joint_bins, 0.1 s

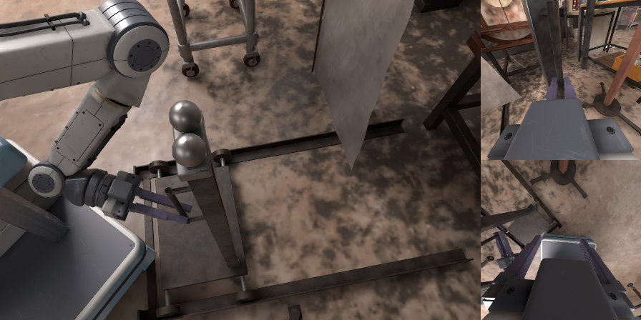R joints -42 31 104 0 45 42, 600 106 764, 0 0 -100, 0 -100 0, 80. L joints 71 98 140 -53 -113 -44, 528 358 593, 90 35 -27, 37 -93 0, 12. Torso joints 526. Camera 755 274 1186, -30 35 -88, 82 57 -5

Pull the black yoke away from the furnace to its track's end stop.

128 128 128 128 128 128 255 128 128 128 128 127 128 0 128
